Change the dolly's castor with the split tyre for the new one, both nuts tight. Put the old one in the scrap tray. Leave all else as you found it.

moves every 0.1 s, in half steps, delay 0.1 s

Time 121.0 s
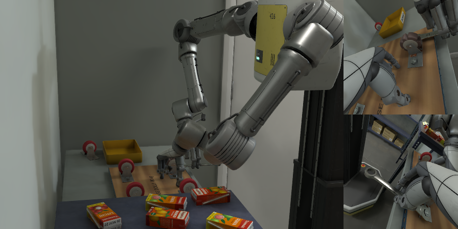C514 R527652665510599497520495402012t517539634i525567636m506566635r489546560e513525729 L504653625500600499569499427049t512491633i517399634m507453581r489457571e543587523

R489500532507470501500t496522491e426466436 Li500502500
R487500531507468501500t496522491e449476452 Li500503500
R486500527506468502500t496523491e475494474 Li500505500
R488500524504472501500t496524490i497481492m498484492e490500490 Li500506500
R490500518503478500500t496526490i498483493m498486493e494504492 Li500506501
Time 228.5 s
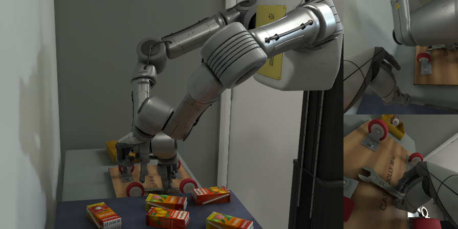C514 R501653605511599504503496600021t515531634i526568635m507568635r489543571e486542632 L477619551500600500569500428045t512491633i516406634m507453580r489456571e535523469

Rt501505500i500495500m500495500
Ri500495500
Rt501505500i500495500m500495500
Rt501506498i500498499m500498499
R502504504t502518494i498493497m500494497r500500497
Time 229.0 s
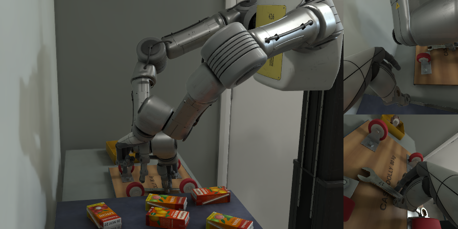C514 R501653605511599504503496600015t515532635i526563636m507563635r489543571e486542632 L477619551500600500569500428045t512491633i516406634m507453580r489456571e535523469

Rt503529489i497489495m499490494
Rt504532488i497487495m499489494r500500497
Rt503531488r500500497
Rt503530488r500500497
Rt503530488m499489495r500500497
